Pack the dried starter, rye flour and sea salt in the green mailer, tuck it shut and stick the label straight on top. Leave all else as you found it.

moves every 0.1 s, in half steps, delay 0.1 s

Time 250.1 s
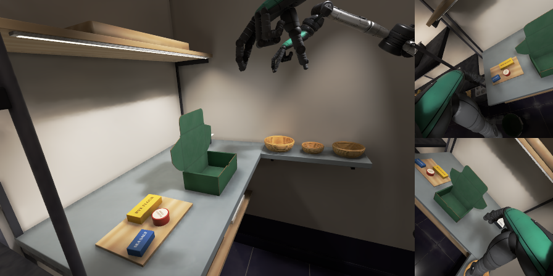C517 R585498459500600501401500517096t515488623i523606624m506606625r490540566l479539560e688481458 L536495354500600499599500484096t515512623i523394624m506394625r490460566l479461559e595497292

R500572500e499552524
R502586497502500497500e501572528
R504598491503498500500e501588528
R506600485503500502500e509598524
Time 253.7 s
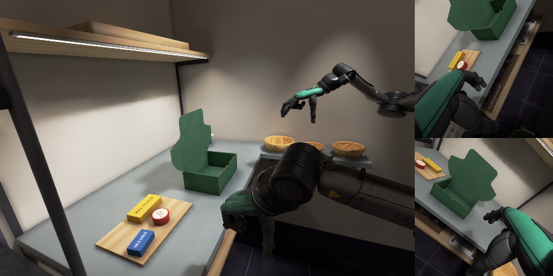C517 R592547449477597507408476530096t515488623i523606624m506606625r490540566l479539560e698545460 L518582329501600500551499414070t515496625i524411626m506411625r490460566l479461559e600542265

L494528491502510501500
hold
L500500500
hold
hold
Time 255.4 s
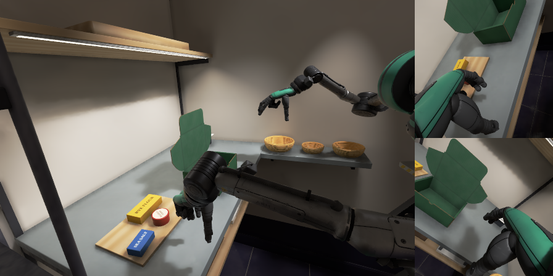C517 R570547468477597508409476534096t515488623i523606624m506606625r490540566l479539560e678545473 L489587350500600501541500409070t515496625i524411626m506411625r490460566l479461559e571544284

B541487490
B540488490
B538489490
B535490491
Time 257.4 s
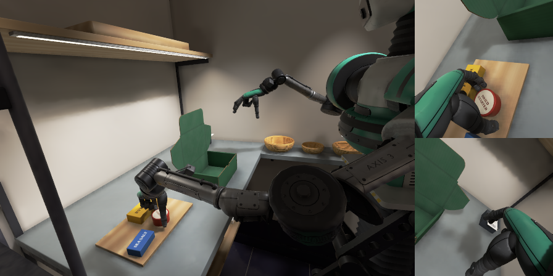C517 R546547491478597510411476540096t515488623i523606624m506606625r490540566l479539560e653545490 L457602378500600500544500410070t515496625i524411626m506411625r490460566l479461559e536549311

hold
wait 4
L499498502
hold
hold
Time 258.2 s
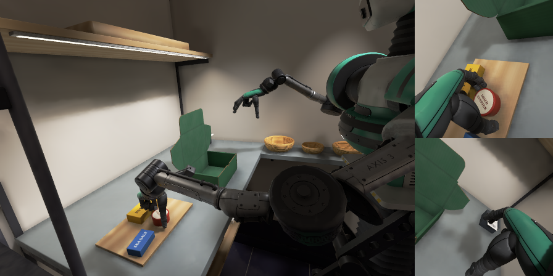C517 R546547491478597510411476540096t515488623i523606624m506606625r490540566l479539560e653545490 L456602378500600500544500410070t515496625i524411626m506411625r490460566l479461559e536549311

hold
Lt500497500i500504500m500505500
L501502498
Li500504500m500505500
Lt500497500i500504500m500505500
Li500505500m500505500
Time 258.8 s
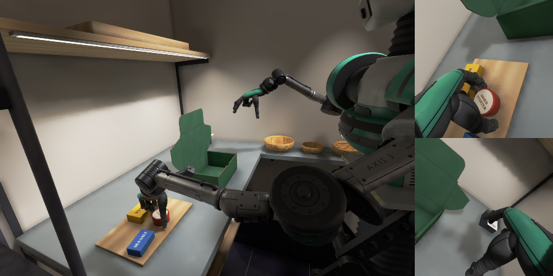C517 R546547491478597510411476540096t515488623i523606624m506606625r490540566l479539560e653545490 L457602377500600500544500410063t515493625i524415626m506415625r490460566l479461559e536549311

Li500505500m500505500
L500500500t500497500i500505500m500505500
Li500505500m500505500
Lt500497500i500505500m500505500
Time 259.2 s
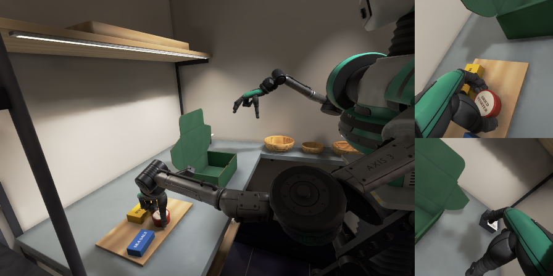C517 R546547491478597510411476540096t515488623i523606624m506606625r490540566l479539560e653545490 L457602377500600500544500410055t515491625i524420626m506421625r490460566l479461559e536549311

Lt500502500i500505500m501500500
L500494500t500501500i500501500m500501500
L500472500t500494499i500502499m500503499
L502444501t500487499i499504499m500506498r500500497l500500498
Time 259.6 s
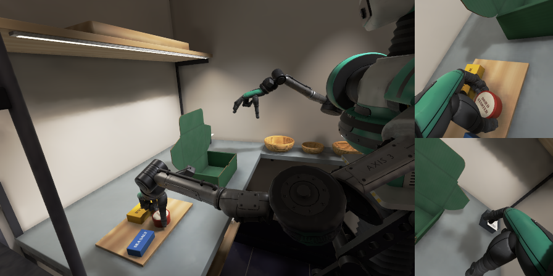C517 R546547491478597510411476540096t515488623i523606624m506606625r490540566l479539560e653545490 L457602378500600500544500410053t515492625i524425626m506424626r490460566l479461559e536549311

L512428507500494500500t501484498i499506499m500507498
L526426512500486500500m500507498r500500497l501500497
L539442519500476500500t501484498i500508499m500509498r500500497
L547460525500468500500t500485499l501499498
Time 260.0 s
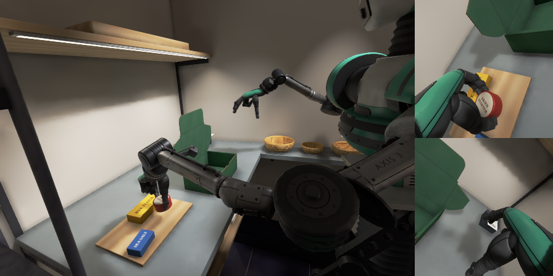C517 R546547491478597510411476540096t515488623i523606624m506606625r490540566l479539560e653545490 L460587379499600500551500414049t516489624i524425625m506424625r490460563l479461556e535547306

L553472529501464498500r500500497l500500498e506500475
L555476533501462498500e504500485
L553480539501462498500i499507499r500499497l500500498e500502503
L551484548500464497500
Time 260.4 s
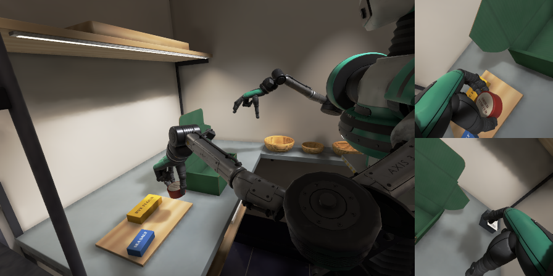C517 R546547491478597510411476540096t515488623i523606624m506606625r490540566l479539560e653545490 L471581386499600500572501431049t515490624i524426625m507425625r490461560l479461554e537547301

L553486567500474497500
L555490583500484500500t501484498r500499498l500499498
L551494595500490500500
L546496599498492499500
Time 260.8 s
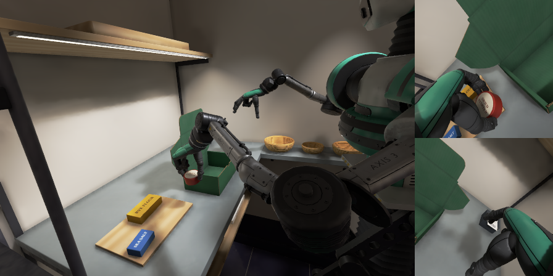C517 R546547491478597510411476540096t515488623i523606624m506606625r490540566l479539560e653544490 L482579401499600500583501444049t515490624i524426625m507425625r490459557l478460552e536548309

L543498599498492499500r499498499l500499499
L543500599500492500500e500494587
L545500601500492500500e506490589
L543498599502492501500e512488591
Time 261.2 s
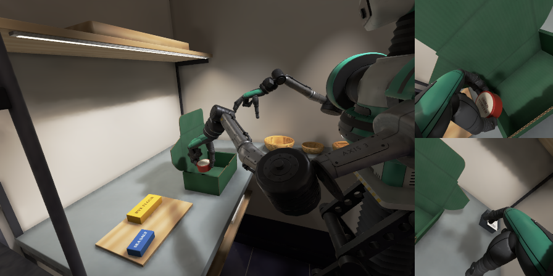C517 R546547491478597510411476540096t515488623i523606624m506606625r490540566l479539560e653544490 L492579423500600500586500450049t515489624i524426625m507425625r490457556l478459551e535548327

L543498599502492501500e520486594
L545500598500492500500e521472593
L543500597500492500500e519450591
L539500591502492501500e521438583
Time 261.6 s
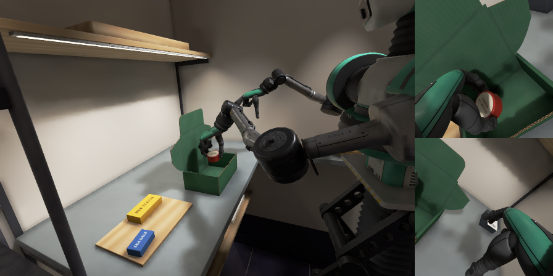C517 R546547491478597510411476540096t515488623i523606624m506606625r490540566l479539560e653545490 L501579444501600500589499455049t515489624i524426625m507425625r490457556l478459551e539544348

L531498573502494501500t502484499e525448571
L522498551500494500500e527464555
L513498527e516480529
L504498508502500501500
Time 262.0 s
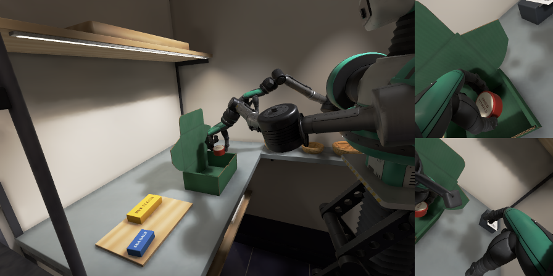C517 R546547491478597510411476540096t515488623i523606624m506606625r490540566l479539560e653544490 L507579459500600499591499460049t516490624i524426625m507425625r490457556l478459551e544533363

hold
hold
L497524498e500498497
L494550495e500506497
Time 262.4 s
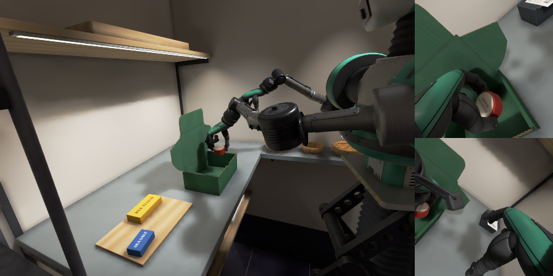C517 R546547491478597510411476540096t515488623i523606624m506606625r490540566l479539560e653545491 L507579459500600500591500459049t516490625i524426625m507425625r490457556l478459551e544533364

L495570494e504520498
L498582496
L500572500
L500558500
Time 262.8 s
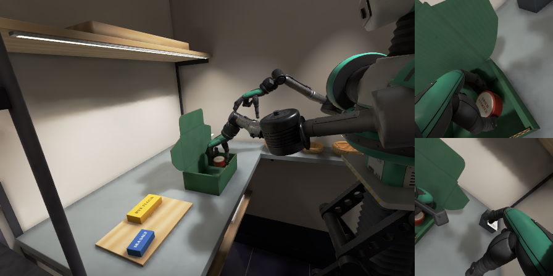C517 R546547491478597510411476540096t515488623i523606624m506606625r490540566l479539560e653545490 L506595458500600500591500459049t516490625i524426625m507425625r490457556l478459551e546536364

L500540500
L501528498
L501514498
hold
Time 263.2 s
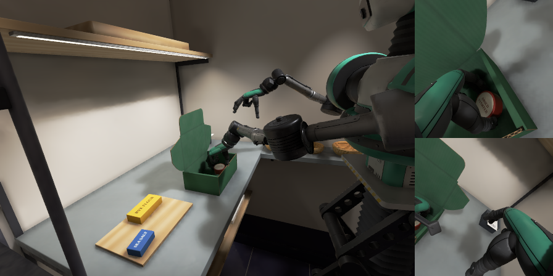C517 R546547491478597510411476540096t515488623i523606624m506606625r490540566l479539560e653545490 L506603458500600500591500459049t516490625i524426625m507425625r490457556l478459551e549541366

hold
L500502500t500492499i499504499m500504499
L500504500t499500500i500501500m500501500
Lt500501500i500499500m500499500
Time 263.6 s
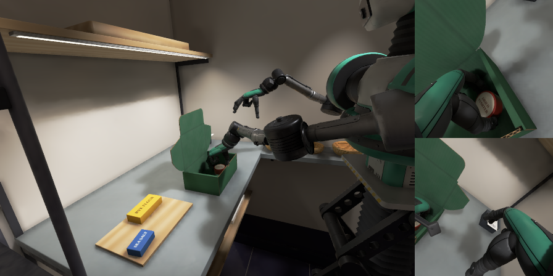C517 R546547491478597510411476540096t515488623i523606624m506606625r490540566l479539560e653545490 L506604458500600500591500459050t516490624i524425625m507425625r490457556l478459551e549541366

Lt500501500i500498500m500498500
L498494499t500501500i500497500m500497500
L500482500t500502500i500497500m500497500
L500450500t500507500i500489500m500490500r500500503l500501503
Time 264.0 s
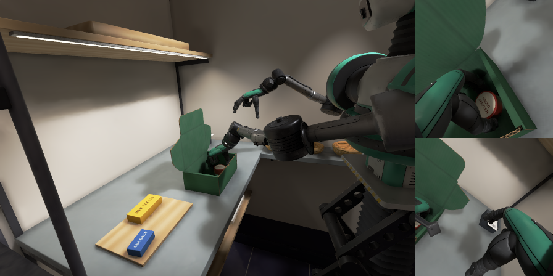C517 R546547491478597510411476540096t515488623i523606624m506606625r490540566l479539560e653545490 L506603458500600500591500459055t516492624i524423625m507422625r490457556l478459551e549541366

L500418500t500506500i500488500m500489500r500501504
L496398495t499502500r500502507l501502506e471454486
L495400484t499499500l501501504e464440478
L482426454498498499500t499498500r500499503l501500502e456454452
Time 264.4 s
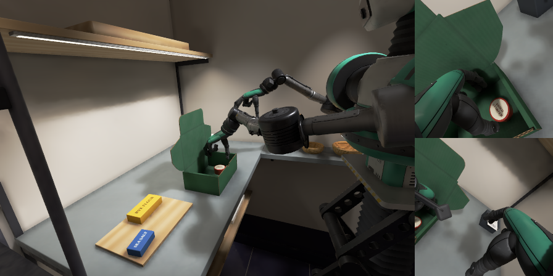C517 R546547491478597510411476540096t515488623i523606624m506606625r490540566l479539560e653545490 L506586458499600500591501459071t516497624i524411625m507411625r490459562l478461556e545535363

L469458425r500500502l500500502e450478426
L459482405r500500502e451498404
L456496398r500501503e459504400
L457504396500498497500r500501501l501500501e468506402
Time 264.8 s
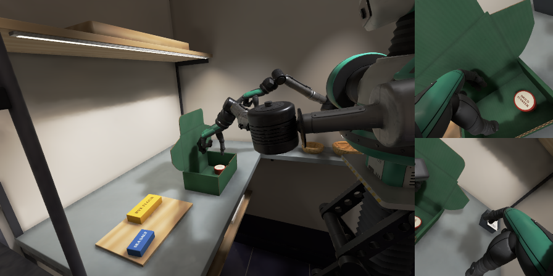C517 R546547491478597510411476540096t515488623i523606624m506606625r490540566l479539560e653545490 L499577441499600500592501460070t515496624i524411625m507411625r490459565l478461558e534529349

L461504399r500501501l501500501e478512402
L461502399e486516405
L458500399500498500500e492508407
L458502399e498502409
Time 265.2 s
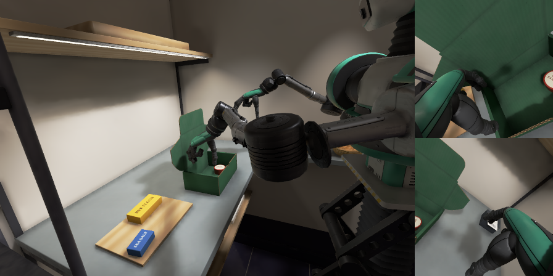C517 R546547491478597510411476540096t515488623i523606624m506606625r490540566l479539560e653545490 L490577419500600500592500461070t515496624i524411625m507411625r490460566l479461559e529531328

L457502401e503498415
L451504404e507498423
L441506412498498499500e509498437
L426512428e506500465
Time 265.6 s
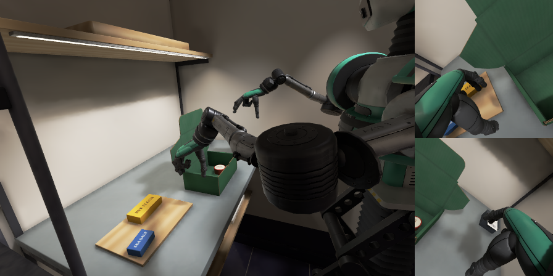C517 R546547491478597510411476540096t515488623i523606624m506606625r490540566l479539560e653545490 L480578398500600500592500462070t515496624i524411625m507411625r490460566l479461559e530531309

L411518449500498500500e502500491
L401524472499496502500
L398526494
L398526507
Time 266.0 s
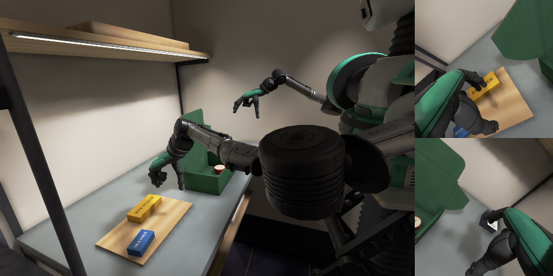C517 R546547491478597510411476540096t515488623i523606624m506606625r490540566l479539560e653545490 L461582389500600500593499463070t515496624i524411625m507411625r490460566l479461559e530531306

L403524510500498503500
L420518510
L444514508500498503500
L471506506500498503500
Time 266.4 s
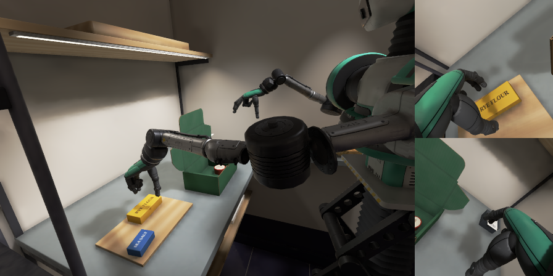C517 R546547491478597510411476540096t515488623i523606624m506606625r490540566l479539560e653545490 L442587390501600500593499464070t515496624i524411625m507411625r490460566l479461559e529532325

L490502503
hold
hold
hold
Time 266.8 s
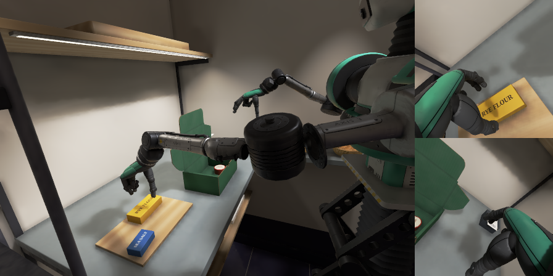C517 R546547491478597510411476540096t515488623i523606624m506606625r490540566l479539560e653545490 L440588390500600500594500465070t515496624i524411625m507411625r490460566l479461559e530532331

hold
hold
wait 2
L503518500500498500500
L504538501
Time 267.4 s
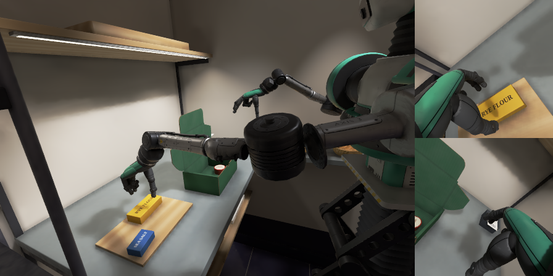C517 R546547491478597510411476540096t515488623i523606624m506606625r490540566l479539560e653545490 L440588390500600500594500465070t515496624i524411625m507411625r490460566l479461559e530532330

L504548501500498500500
L502546501
L501542498
L501532498
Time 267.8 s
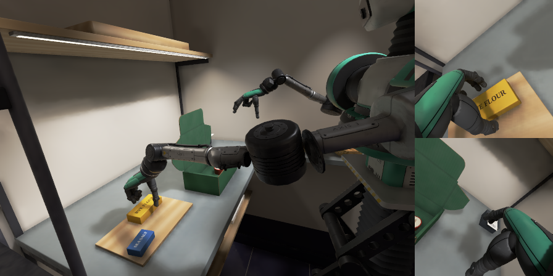C517 R546547491478597510411476540096t515488623i523606624m506606625r490540566l479539560e653545490 L440599390500600500594500466070t515496624i524411625m507411625r490460566l479461559e531536333

L500518500
hold
hold
hold
L500500500t500495500i500505500m500505500
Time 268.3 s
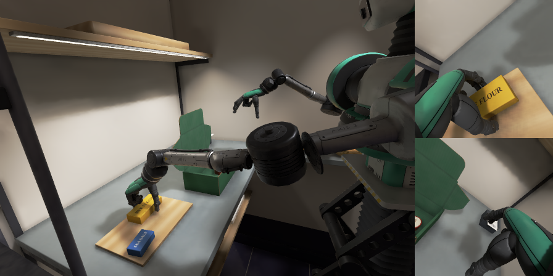C517 R546547491478597510411476540096t515488623i523606624m506606625r490540566l479539560e653545490 L440602390500600500594500466070t515496624i524411625m507411625r490460566l479461559e532537335

L500502500
Li500505500m500505500
Lt500496500i500505500m500505500
Lt500496500i500505500m500505500
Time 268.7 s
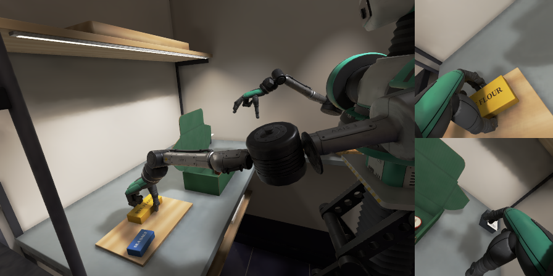C517 R546547491478597510411476540096t515488623i523606624m506606625r490540566l479539560e653545490 L440602390500600500594500466060t515491624i524416625m507416625r490460566l479461559e532538335

Lt500496500i500505500m500505500
Lt500496500i500505500m500505500
Lt500500499i499500500m499500500
Lt500494500i499502500m499502500r500500499
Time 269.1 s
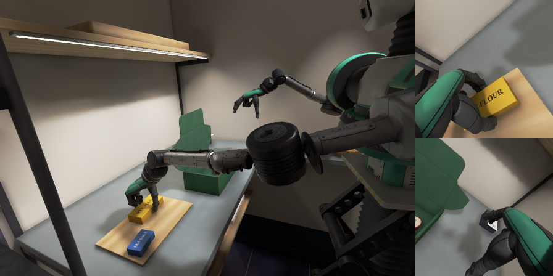C517 R546547491478597510411476540096t515488623i523606624m506606625r490540566l479539560e653545490 L440602391500600500594500466053t515489625i524421625m507421625r490460566l479461559e532538335

Lt501488499i499504500m500504499r500500497l500500498
L500494500t501485499i500507500m500506499l501500497
L500474500i500507499m500507498r500500497
L503448500t500485498i500509499m500509498r500500497l501499498e488476469
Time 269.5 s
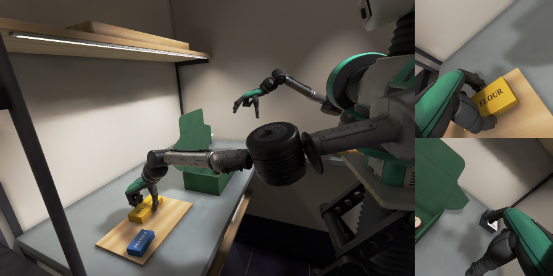C517 R546547491478597510411476540096t515488623i523606624m506606625r490540566l479539560e653545490 L441602391500600500594500466051t515487624i524420626m506420625r490460563l479461557e532538335

L518428496r500500497l501500498
L541422495501502498500r500500497l500500498
L568438493i499508499r500500497l500500498
L589458491501504498500
